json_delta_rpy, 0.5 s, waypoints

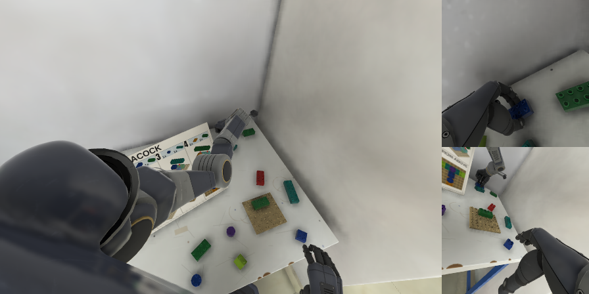R 281 -130 78, 33 10 -94, 90 27 34, 96, tips 15 -12 123, 21 106 124, 4 106 125, -13 107 122, -28 104 102. L 662 372 21, 0 0 -100, -42 -91 0, 29, tips 15 -24 125, 24 -68 126, 6 -68 126, -10 -40 66, -21 -39 60. Base. Head 33 50. Camera 97 42 711, 54 35 -77, 54 -84 0

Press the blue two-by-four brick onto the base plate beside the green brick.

{"right": {"position": {"x": 0.0, "y": -0.6, "z": -0.1}, "rotation": {"roll": 0.0, "pitch": -0.1, "yaw": 0.1}, "thumb": {"thumb_x": -0.1, "thumb_y": 0.0, "thumb_z": 0.0}}, "left": {"position": {"x": -0.1, "y": -0.3, "z": -0.7}, "rotation": {"roll": -0.1, "pitch": 0.0, "yaw": 0.0}, "grip": 0.12, "thumb": {"thumb_x": 3.2, "thumb_y": -28.9, "thumb_z": -9.9}, "index": {"index_x": -2.0, "index_y": 11.9, "index_z": -3.8}, "middle": {"middle_x": -0.9, "middle_y": 13.9, "middle_z": -5.8}, "ring": {"ring_x": 0.0, "ring_y": 0.0, "ring_z": -5.4}, "little": {"little_x": 0.9, "little_y": -0.5, "little_z": -3.9}}, "base": {"forward": 0.0, "left": -0.1, "turn_left": 0.0}}
